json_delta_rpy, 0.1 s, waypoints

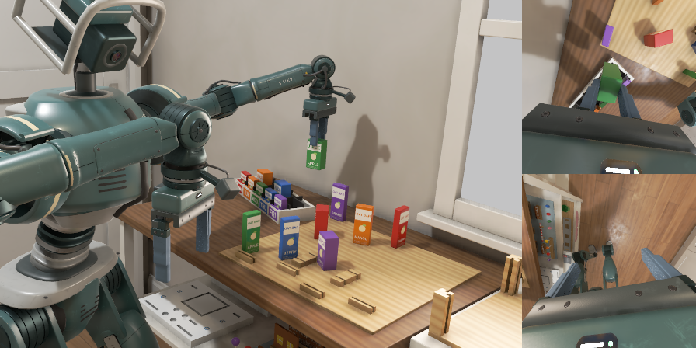R 364 -202 243, 0 0 -100, 0 -100 0, 110. L 295 679 238, 0 0 -100, -23 -97 0, 33. Base. Camera 798 -959 647, -36 88 -29, 92 39 4

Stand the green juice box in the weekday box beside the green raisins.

{"right": {"position": {"x": 0.0, "y": -0.2, "z": 0.0}}, "left": {"position": {"x": -26.2, "y": 9.0, "z": 6.0}, "rotation": {"roll": -0.2, "pitch": 0.2, "yaw": -5.4}, "grip": 0.29}, "base": {"forward": -0.4, "left": 0.2, "turn_left": 0.0}}
